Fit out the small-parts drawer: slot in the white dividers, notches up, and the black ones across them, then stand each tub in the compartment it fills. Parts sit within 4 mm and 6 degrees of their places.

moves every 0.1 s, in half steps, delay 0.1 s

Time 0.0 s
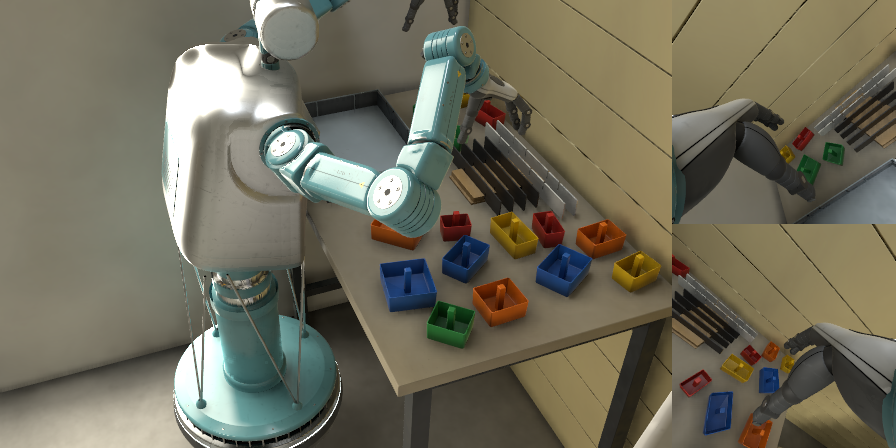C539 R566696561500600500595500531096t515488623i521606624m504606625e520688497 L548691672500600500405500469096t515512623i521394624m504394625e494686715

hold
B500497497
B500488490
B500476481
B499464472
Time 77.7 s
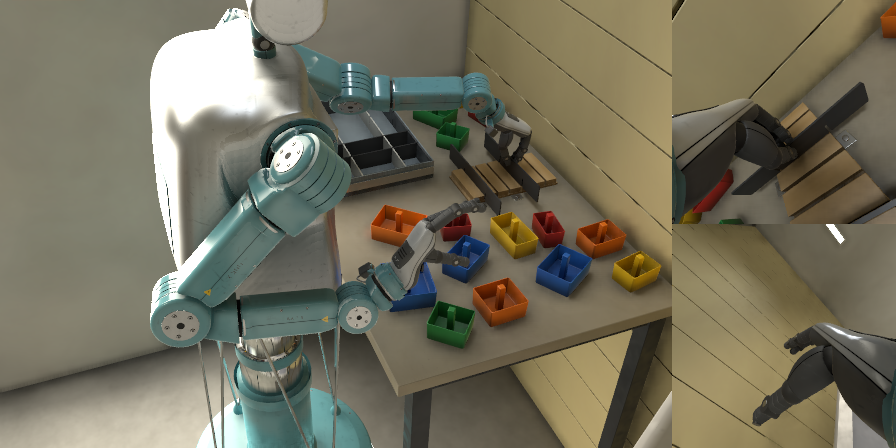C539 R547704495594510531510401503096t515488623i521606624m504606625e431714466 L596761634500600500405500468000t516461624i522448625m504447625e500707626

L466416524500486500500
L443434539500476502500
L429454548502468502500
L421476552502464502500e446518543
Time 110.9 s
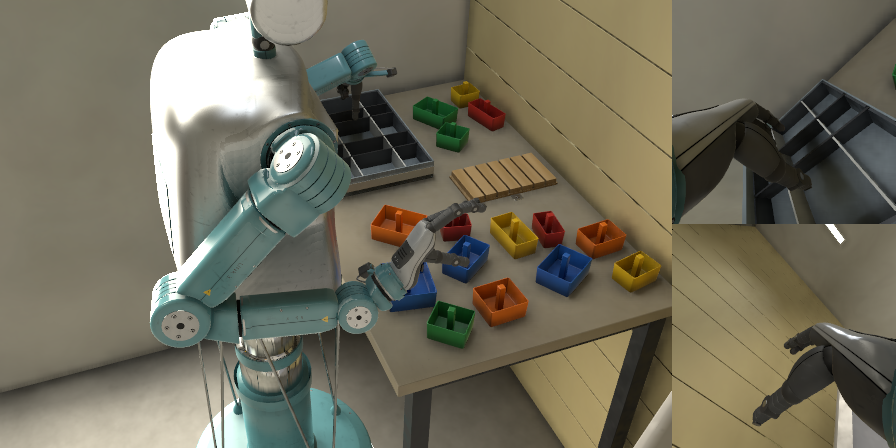C539 R547704495594510531510401503096t515488623i521606624m504606625e431715466 L500753689496600506530507405052t515499625i516409626m506456574e442725639

L564486519498534498500t500490500i500511500
L570492521498536498500t500489500i500512500
L573496523498538498500t500489500i500512500
L573498523498538498500t500491500i500512500
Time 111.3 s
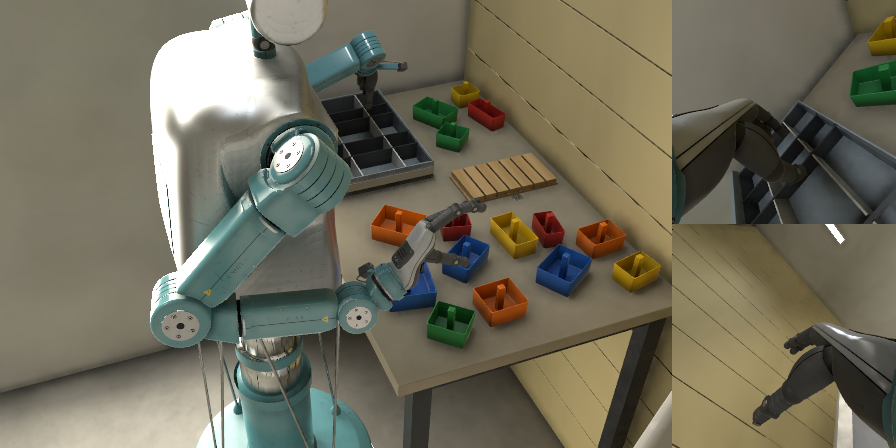C539 R547704495594510531510401503096t515488623i521606624m504606625e431714466 L513750693498600505507505400033t515487625i516423626m506456574e449722644

L572498521498538498500t500491500i500505500
L572498521498538498500t500491500i499505500
L573500523498538498500t500498499i500505499m500500499
L573502523498538498500t500499500i500501500m500501500
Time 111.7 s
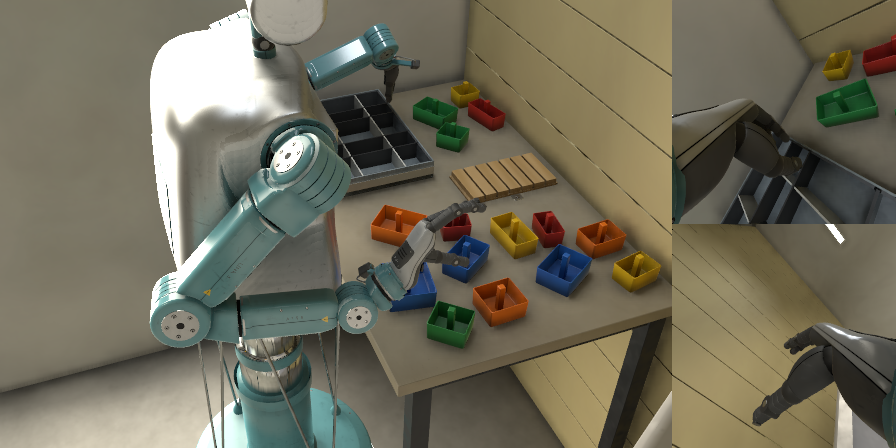C539 R547704495594510531510401503096t515488623i521606624m504606625e431714466 L529749697499600503480503402016t515475625i516433626m506456574e457718647

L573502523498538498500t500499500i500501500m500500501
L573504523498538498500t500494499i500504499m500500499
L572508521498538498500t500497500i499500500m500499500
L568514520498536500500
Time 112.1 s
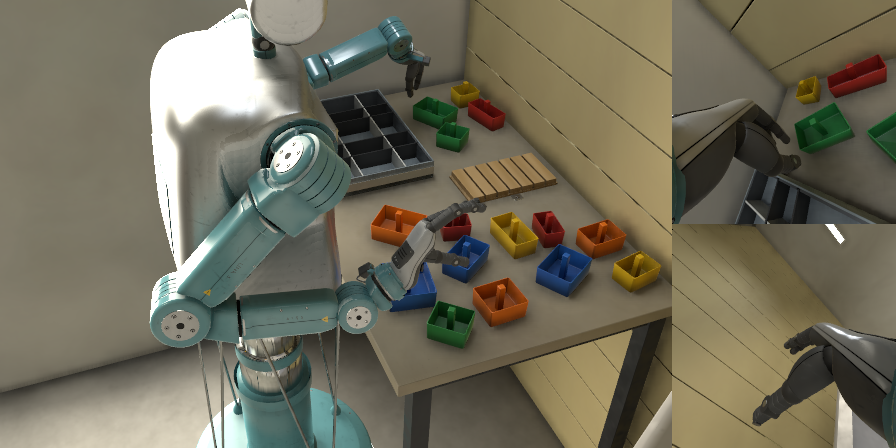C539 R547704495594510531510401503096t515488623i521606624m504606625e431714466 L544750702500600501453501412012t515473624i516436625m506457574e467713650

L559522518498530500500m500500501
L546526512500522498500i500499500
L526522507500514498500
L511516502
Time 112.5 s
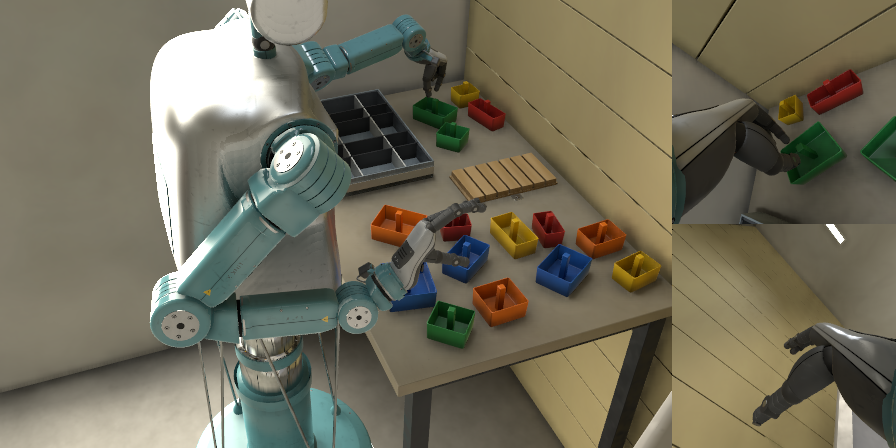C539 R547704495594510531510401503096t515488623i521606624m504606625e431714466 L557754706500600500435500424011t515472624i515435625m506456574e479706650

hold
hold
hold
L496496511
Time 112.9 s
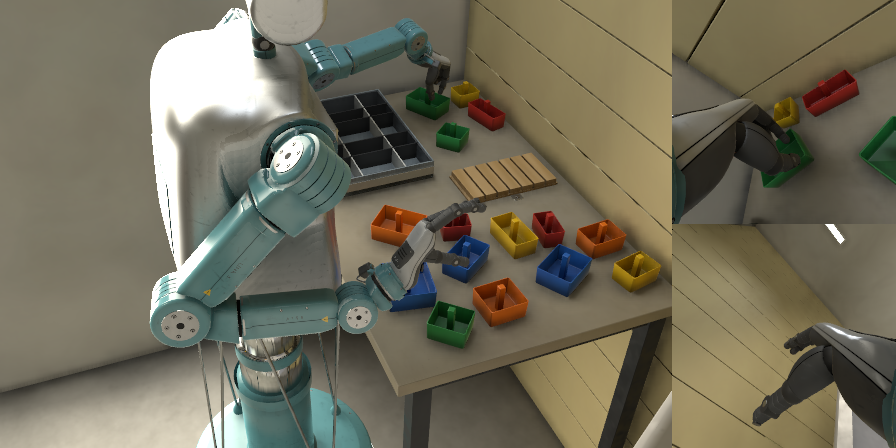C539 R547704495594510531510401503096t515488623i521606624m504606625e431714466 L558756706500600500433500426011t515472624i515435625m506456575e480705650

L491492524
L486492548
L482498565502498500500
L485504554
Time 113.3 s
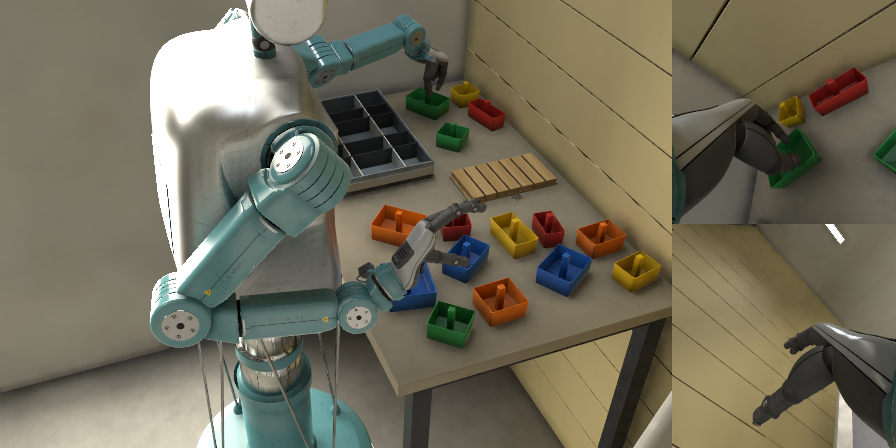C539 R547704495594510531510401503096t515488623i521606624m504606625e431714466 L556755711500600500433500426011t515472624i515435625m506456575e482702651

L492508530
L499504513
hold
L500500500
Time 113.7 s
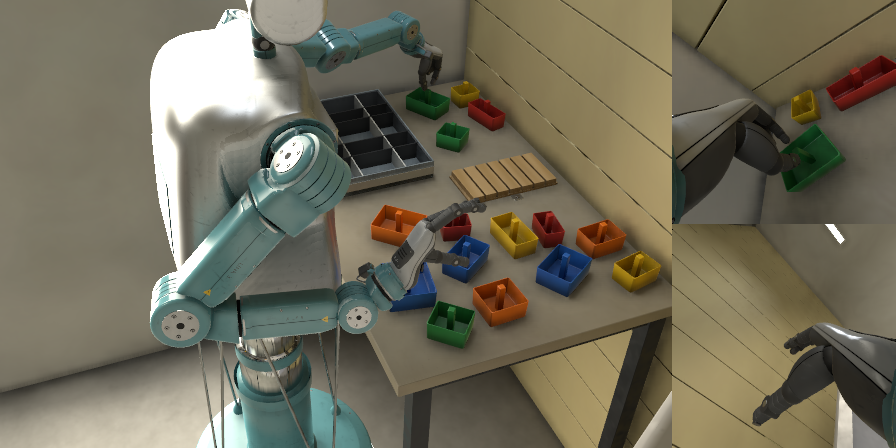C539 R547704495594510531510401503096t515488623i521606624m504606625e431714466 L555756719500600500434500425011t515472624i515435625m506456575e487694653

hold
hold
L500510502
L500522500t500497500i500502500
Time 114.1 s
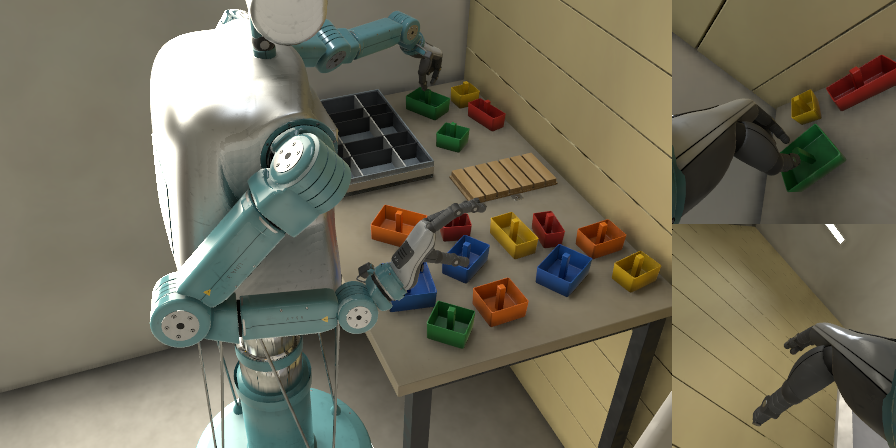C539 R547704495594510531510401503096t515488623i521606624m504606625e431714466 L555756719500600500434500425011t515472624i515435625m506456575e487694653

L500526498t500495500i500504500
L499522496t500495500i500504500
L499514496500500502500t500495500i501505500
Lt500495500i501505500
